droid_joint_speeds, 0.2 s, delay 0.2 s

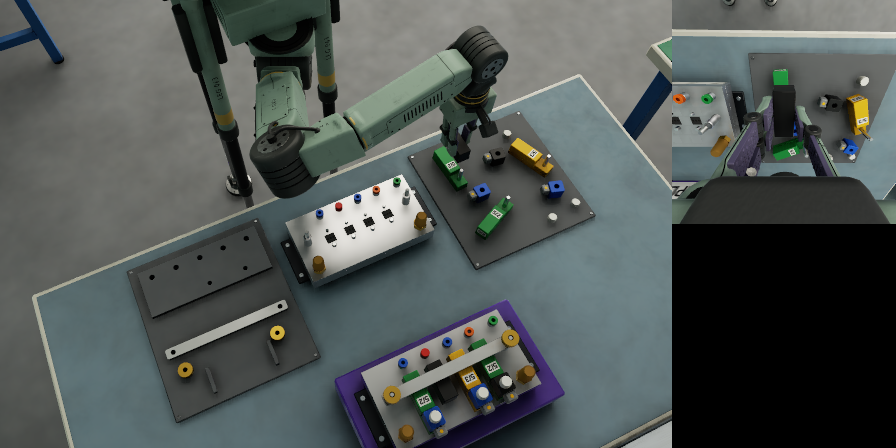R joints 25 111 -67 114 -61 100 95, 537 241 115, 0 1 -100, -1 100 1, 25. Torso joints 573. Base. Camera 1079 -246 1149, -41 17 -90, 41 91 -2

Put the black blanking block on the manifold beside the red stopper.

[0.80, -0.05, 0.17, 0.13, 0.09, 0.10, -0.62, 1.00, -0.002, 0.000, 0.000, 0.00]
